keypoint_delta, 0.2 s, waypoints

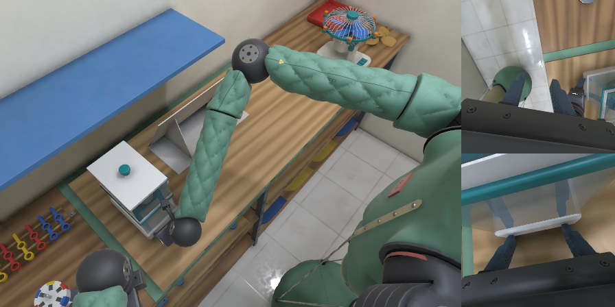R -218 981 377, -44 81 38, 66 0 75, 80. L -227 771 127, 0 100 0, -38 0 92, 43. Base. Camera 1021, 0 82 57, 100 0 0

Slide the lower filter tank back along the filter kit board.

R485500513499499502500499501 L500500500 B500500500
